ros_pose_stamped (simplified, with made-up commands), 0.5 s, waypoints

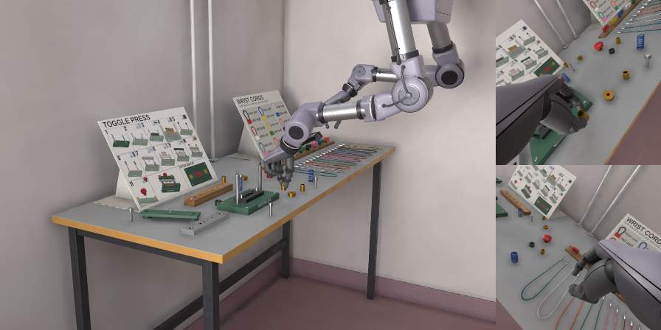R 351 -299 181, -4 14 -99, 97 26 0, 7, tips 15 31 124, 22 62 126, 5 43 74, -11 40 66, -27 37 59. L 322 185 68, -3 -8 -100, -93 38 0, 2, tips 14 -35 124, 22 -59 126, 5 -45 63, -12 -42 56, -28 -40 51. Base. Camera -374 1612 496, 49 -84 -23, -87 -50 0
right_pose: {position: {x: 0.3510, y: -0.2992, z: 0.1808}, orientation: {x: -0.608, y: -0.791, z: -0.043, w: 0.055}}
right_gripper: {position: 0.0071}
right_thumb: {thumb_x: 0.0149, thumb_y: 0.0308, thumb_z: 0.1241}
right_index: {index_x: 0.0218, index_y: 0.0624, index_z: 0.1255}
right_middle: {middle_x: 0.0050, middle_y: 0.0434, middle_z: 0.0741}
right_ring: {ring_x: -0.0113, ring_y: 0.0398, ring_z: 0.0659}
right_little: {little_x: -0.0270, little_y: 0.0374, little_z: 0.0592}
left_pose: {position: {x: 0.3220, y: 0.1849, z: 0.0675}, orientation: {x: 0.558, y: -0.829, z: 0.024, w: 0.037}}
left_gripper: {position: 0.0021}
left_thumb: {thumb_x: 0.0145, thumb_y: -0.0349, thumb_z: 0.1240}
left_index: {index_x: 0.0215, index_y: -0.0594, index_z: 0.1256}
left_middle: {middle_x: 0.0050, middle_y: -0.0446, middle_z: 0.0628}
left_ring: {ring_x: -0.0117, ring_y: -0.0423, ring_z: 0.0559}
left_little: {little_x: -0.0276, little_y: -0.0397, little_z: 0.0512}
base: {forward: 0.0000, left: 0.0000, turn_left: 0.000}

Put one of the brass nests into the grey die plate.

right_pose: {position: {x: 0.3516, y: -0.2992, z: 0.1810}, orientation: {x: -0.607, y: -0.791, z: -0.043, w: 0.056}}
right_gripper: {position: 0.0070}
right_thumb: {thumb_x: 0.0149, thumb_y: 0.0313, thumb_z: 0.1242}
right_index: {index_x: 0.0213, index_y: 0.0618, index_z: 0.1255}
right_middle: {middle_x: 0.0050, middle_y: 0.0434, middle_z: 0.0743}
right_ring: {ring_x: -0.0115, ring_y: 0.0398, ring_z: 0.0653}
right_little: {little_x: -0.0272, little_y: 0.0375, little_z: 0.0586}
left_pose: {position: {x: 0.3887, y: 0.2153, z: 0.0827}, orientation: {x: 0.694, y: -0.719, z: 0.027, w: 0.029}}
left_gripper: {position: 0.0001}
left_thumb: {thumb_x: 0.0159, thumb_y: -0.0429, thumb_z: 0.1217}
left_index: {index_x: 0.0206, index_y: -0.0515, index_z: 0.1230}
left_middle: {middle_x: 0.0050, middle_y: -0.0447, middle_z: 0.0628}
left_ring: {ring_x: -0.0116, ring_y: -0.0420, ring_z: 0.0562}
left_little: {little_x: -0.0274, little_y: -0.0398, little_z: 0.0511}
base: {forward: 0.0001, left: 0.0001, turn_left: 0.000}
